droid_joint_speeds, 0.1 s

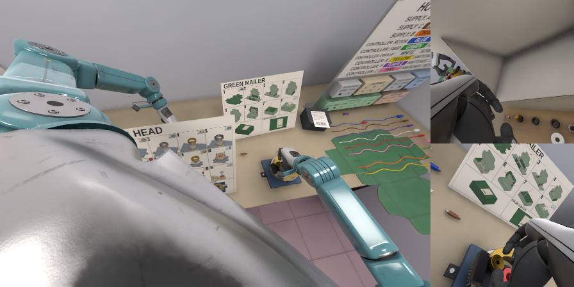R joints 38 20 -63 96 23 -62 30, 448 -16 108, 0 0 -100, 83 56 0, 16, tips 16 25 107, 17 69 107, 6 43 74. L joints 53 82 -92 81 135 -60 -120, 282 460 106, 0 0 -100, 4 100 0, 11, tips 17 -28 107, 18 -66 107, 6 -44 74. Torso joints 432. Base. Head 39 58. Camera 86 43 674, 41 33 -85, 63 -78 0

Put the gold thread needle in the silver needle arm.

[-0.01, 0.31, 0.08, 0.50, 0.05, -0.25, 0.18, 0.84, 0.000, 0.000, 0.000, 0.000, 0.000, 0.000, 0.000, 0.000, 0.000, 0.00, 0.00, 0.00, 0.00, 0.00, 0.01, 0.00, 0.88, 0.000, 0.000, 0.000, 0.000, 0.000, 0.000, 0.000, 0.000, 0.000, 0.003, 0.000, 0.000, 0.00, 0.00, 0.00]
